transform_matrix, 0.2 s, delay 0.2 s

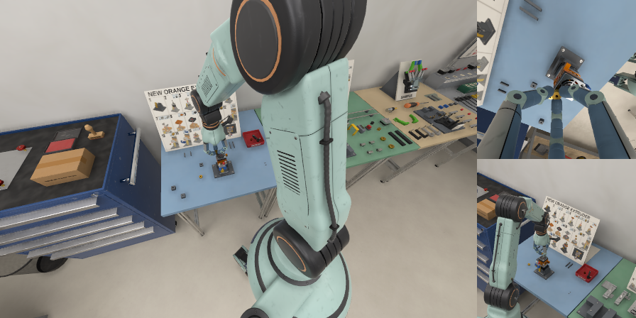R 417 -30 139, 1 0 -100, -91 40 -1, 10, tips 0 -13 146, 11 7 145, -11 7 146. Base. Camera 28 164 678, 45 -36 -82, -63 -77 0
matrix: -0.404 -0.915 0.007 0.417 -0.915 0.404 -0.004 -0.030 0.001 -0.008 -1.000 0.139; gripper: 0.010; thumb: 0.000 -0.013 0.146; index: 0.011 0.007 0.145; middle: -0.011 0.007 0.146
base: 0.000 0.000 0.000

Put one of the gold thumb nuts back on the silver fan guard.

matrix: -0.579 -0.816 0.006 0.417 -0.816 0.579 -0.005 -0.030 0.001 -0.008 -1.000 0.138; gripper: 0.000; thumb: 0.000 -0.008 0.143; index: 0.001 0.002 0.141; middle: -0.002 0.002 0.142
